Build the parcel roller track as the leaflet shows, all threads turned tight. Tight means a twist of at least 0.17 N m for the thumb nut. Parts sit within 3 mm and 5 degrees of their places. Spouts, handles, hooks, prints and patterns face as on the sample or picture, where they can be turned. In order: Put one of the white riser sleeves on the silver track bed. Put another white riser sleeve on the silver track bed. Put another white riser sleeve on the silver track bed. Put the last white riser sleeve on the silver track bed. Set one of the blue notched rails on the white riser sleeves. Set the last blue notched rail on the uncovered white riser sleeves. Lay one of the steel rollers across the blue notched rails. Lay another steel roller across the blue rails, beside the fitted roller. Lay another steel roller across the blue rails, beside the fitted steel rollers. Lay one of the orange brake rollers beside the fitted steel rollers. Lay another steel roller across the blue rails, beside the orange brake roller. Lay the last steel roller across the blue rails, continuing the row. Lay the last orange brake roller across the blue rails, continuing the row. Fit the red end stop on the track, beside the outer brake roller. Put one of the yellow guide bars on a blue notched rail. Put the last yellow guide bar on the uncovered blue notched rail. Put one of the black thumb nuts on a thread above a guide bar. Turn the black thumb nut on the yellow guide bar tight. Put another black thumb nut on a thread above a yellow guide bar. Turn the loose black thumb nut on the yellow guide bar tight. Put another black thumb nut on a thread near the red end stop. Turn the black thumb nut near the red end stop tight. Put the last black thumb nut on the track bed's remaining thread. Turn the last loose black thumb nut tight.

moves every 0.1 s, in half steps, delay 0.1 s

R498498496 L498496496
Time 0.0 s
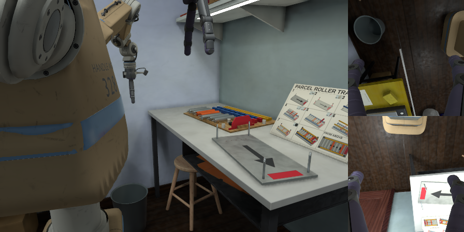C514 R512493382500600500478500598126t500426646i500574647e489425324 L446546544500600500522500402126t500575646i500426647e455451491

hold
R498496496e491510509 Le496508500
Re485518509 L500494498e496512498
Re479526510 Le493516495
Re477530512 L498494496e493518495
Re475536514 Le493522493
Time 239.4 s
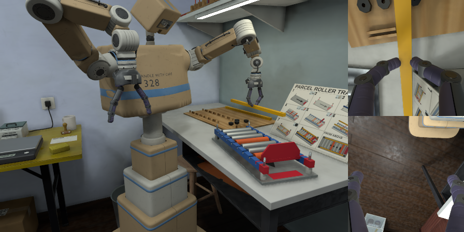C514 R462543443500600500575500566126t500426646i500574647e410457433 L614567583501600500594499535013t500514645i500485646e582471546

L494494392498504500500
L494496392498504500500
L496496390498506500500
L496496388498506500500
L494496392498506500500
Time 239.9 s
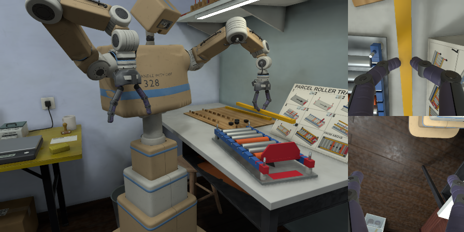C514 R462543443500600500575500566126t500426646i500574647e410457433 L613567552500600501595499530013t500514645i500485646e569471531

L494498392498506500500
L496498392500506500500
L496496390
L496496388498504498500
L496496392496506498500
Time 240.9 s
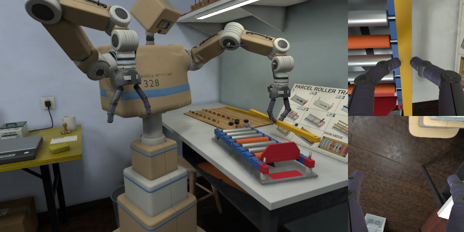C514 R462543443500600500575500566126t500426646i500574647e410457433 L611567498500600501598499521013t500514645i500485646e563478523

L500496496498502500500e510514501
Le506508501
L498498502
hold
hold
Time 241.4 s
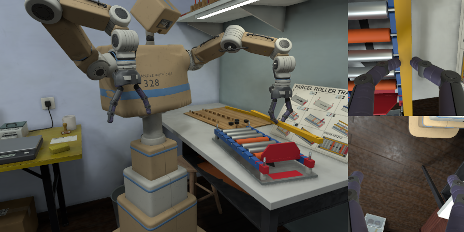C514 R462543443500600500575500566126t500426646i500574647e410457433 L611567496500600500598500521013t500514645i500485646e564481523

hold
hold
L499496506
L499498506
hold
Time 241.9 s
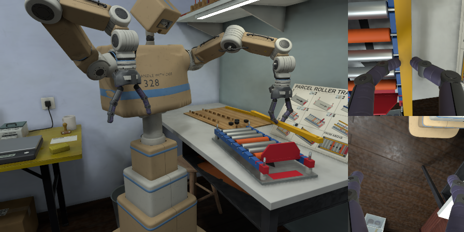C514 R462543443500600500575500566126t500426646i500574647e410457433 L611567496500600500598500520013t500514645i500485646e564480523

hold
L498496504
hold
L496498502
L490504501
L484512501502500502500
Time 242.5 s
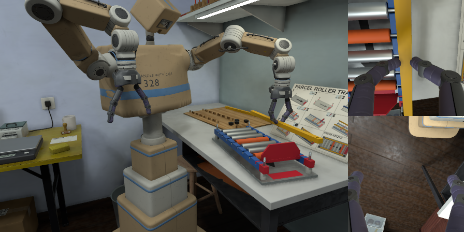C514 R462543443500600500575500566126t500426646i500574647e410457433 L611568496500600500598500520013t500514645i500485646e564481523

L480516500502500504500
L480516500502500504500
L484512499
L490506501
L494502503500500502500
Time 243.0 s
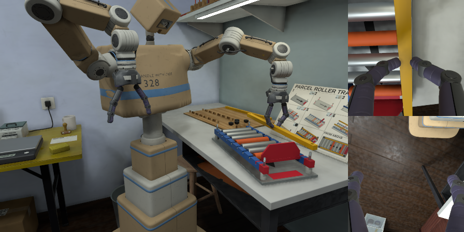C514 R462543443500600500575500566126t500426646i500574647e410457433 L607572495498600502598502520013t500514645i500485646e562483521

Lt500473486i500539475
hold
hold
L496500502
L496506500
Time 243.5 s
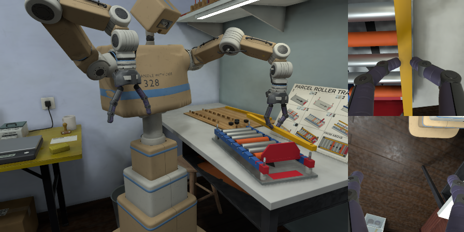C514 R462543443500600500575500566126t500426646i500574647e410457433 L606573495497600502598502521013t500514645i500485646e563483521

L498508500
L498506502
L498506504
L498508504
L498506504
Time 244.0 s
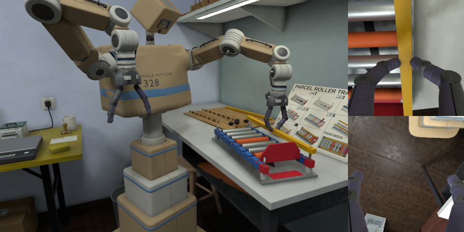C514 R462543443500600500575500566126t500426646i500574647e410457433 L606575495497600502598502521013t500514645i500485646e563485520

L498504504498500498500
L500504504
L500504504
L498502502498500500500
L496500502
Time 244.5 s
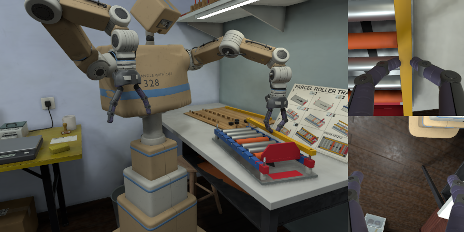C514 R462543443500600500575500566126t500426646i500574647e410457433 L606578495498600501598502520013t500514645i500485646e562486520

L496500504498500500500
L498502504496500498500
hold
L498498504500500500500
hold
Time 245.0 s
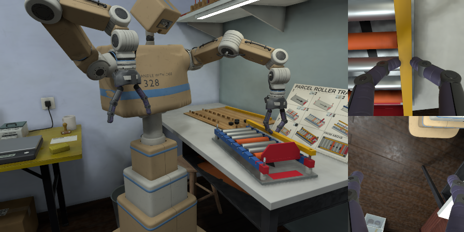C514 R462543443500600500575500566126t500426646i500574647e410457433 L606579495498600499598502520013t500514645i500485646e561486519

hold
L498500502
L500502502
L500502504
L500502504
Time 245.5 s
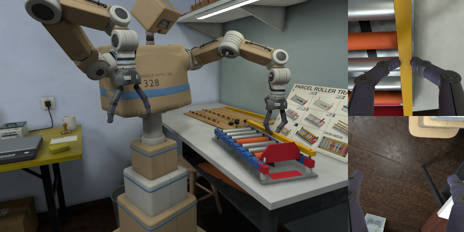C514 R462543443500600500575500566126t500426646i500574647e410457433 L606579495498600499598502520013t500514645i500485646e562487519

L498500502
L494498503
L492498501
L496498500
L500498500
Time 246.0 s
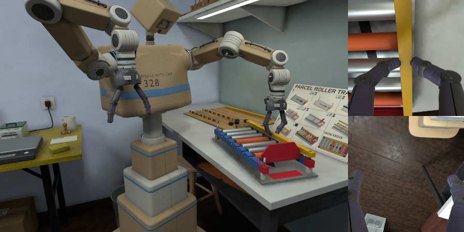C514 R462543443500600500575500566126t500426646i500574647e410457433 L606580495498600499598502521013t500514645i500485646e561487519

L504498502
L505498506
L501498508
L495498507
L492498505
